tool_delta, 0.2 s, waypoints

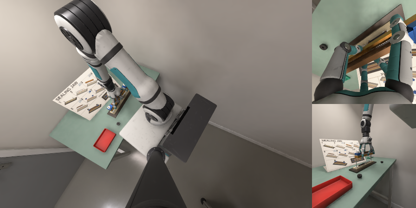R -319 809 375, 0 100 0, -90 0 43, 38, tips 0 -19 146, 91 -30 145, 17 26 145, -17 26 145, -89 -29 145. Base. Camera 927, 0 93 36, 100 0 0

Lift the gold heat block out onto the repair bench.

R500474514500500500485t500530479i500500500m492474486r508474486l499500500 B500500500
